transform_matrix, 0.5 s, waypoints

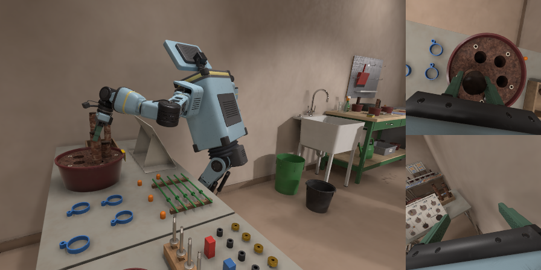R 292 -449 1216, 77 54 -34, 57 -82 0, 110. L 244 673 1005, 19 32 -93, 87 -50 1, 45. Base. Camera -694 1283 1301, 49 -84 -25, -86 -51 4
right matrix: 0.279 0.575 0.769 0.292 0.200 -0.818 0.539 -0.449 0.939 0.004 -0.343 1.216; gripper: 0.110
left matrix: 0.460 0.867 0.189 0.244 0.806 -0.498 0.319 0.673 0.371 0.005 -0.929 1.005; gripper: 0.045
base: 0.000 0.000 0.000

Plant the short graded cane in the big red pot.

right matrix: 0.283 0.575 0.767 0.293 0.200 -0.818 0.540 -0.448 0.938 0.000 -0.347 1.213
left matrix: 0.461 0.866 0.192 0.244 0.806 -0.499 0.319 0.673 0.372 0.008 -0.928 0.961; gripper: 0.035
